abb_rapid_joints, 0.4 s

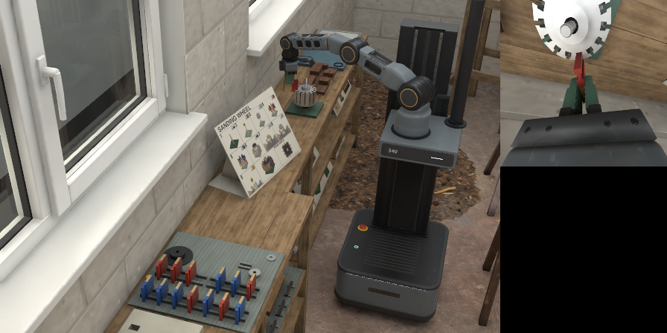R joints 112 66 38 -1 76 -48, -185 -586 154, -1 0 -100, 90 43 -1, 9. Torso joints 489. Base. Camera 2523 171 1437, -80 -28 -53, -33 94 0
MoveAbsJ [112.5,65.8,38.3,-0.7,75.9,-48.0], vmax, fine, tool0;
g_MoveTo 9.2;
Set_torso [489.3];
Set_base [0.0,0.0,0.0];

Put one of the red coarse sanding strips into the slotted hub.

MoveAbsJ [112.5,69.4,39.6,-0.6,71.0,-48.0], vmax, fine, tool0;
g_MoveTo 19.2;
